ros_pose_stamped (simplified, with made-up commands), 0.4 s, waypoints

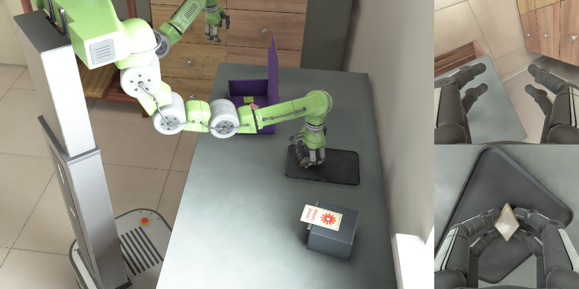R 573 -429 19, 0 1 -100, 12 99 1, 17, tips 18 -16 147, 18 18 147, -18 17 147, -18 -16 147. L 688 310 152, 33 17 -93, 83 42 37, 62, tips 18 39 147, 18 -39 146, -18 -39 146, -18 39 146. Base. Camera -381 -1313 1208, 41 63 -66, 84 -55 -1
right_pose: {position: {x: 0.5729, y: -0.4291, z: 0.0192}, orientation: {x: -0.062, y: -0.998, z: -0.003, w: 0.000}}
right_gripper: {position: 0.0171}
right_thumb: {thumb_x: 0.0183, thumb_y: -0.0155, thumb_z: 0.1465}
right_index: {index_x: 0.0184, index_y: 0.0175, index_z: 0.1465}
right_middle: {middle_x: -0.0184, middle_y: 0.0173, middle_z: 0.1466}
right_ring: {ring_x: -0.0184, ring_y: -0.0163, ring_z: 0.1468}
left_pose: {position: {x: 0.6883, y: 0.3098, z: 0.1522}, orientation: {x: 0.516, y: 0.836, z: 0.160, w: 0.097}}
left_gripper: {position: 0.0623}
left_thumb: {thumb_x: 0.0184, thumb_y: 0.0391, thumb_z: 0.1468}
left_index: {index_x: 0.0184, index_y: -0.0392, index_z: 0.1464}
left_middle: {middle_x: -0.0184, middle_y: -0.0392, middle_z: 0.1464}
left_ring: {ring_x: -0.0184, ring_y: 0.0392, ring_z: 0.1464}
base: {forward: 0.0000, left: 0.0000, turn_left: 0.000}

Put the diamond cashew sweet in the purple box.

right_pose: {position: {x: 0.5725, y: -0.4285, z: 0.0228}, orientation: {x: -0.062, y: -0.998, z: -0.004, w: 0.001}}
right_gripper: {position: 0.0021}
right_thumb: {thumb_x: 0.0183, thumb_y: -0.0113, thumb_z: 0.1444}
right_index: {index_x: 0.0184, index_y: 0.0115, index_z: 0.1443}
right_middle: {middle_x: -0.0184, middle_y: 0.0096, middle_z: 0.1436}
right_ring: {ring_x: -0.0184, ring_y: -0.0089, ring_z: 0.1438}
left_pose: {position: {x: 0.6883, y: 0.3096, z: 0.1524}, orientation: {x: 0.516, y: 0.836, z: 0.160, w: 0.097}}
left_thumb: {thumb_x: 0.0184, thumb_y: 0.0393, thumb_z: 0.1468}
left_index: {index_x: 0.0184, index_y: -0.0386, index_z: 0.1469}
left_middle: {middle_x: -0.0184, middle_y: -0.0386, middle_z: 0.1469}
left_ring: {ring_x: -0.0184, ring_y: 0.0387, ring_z: 0.1469}
base: {forward: -0.0001, left: 0.0002, turn_left: 0.000}
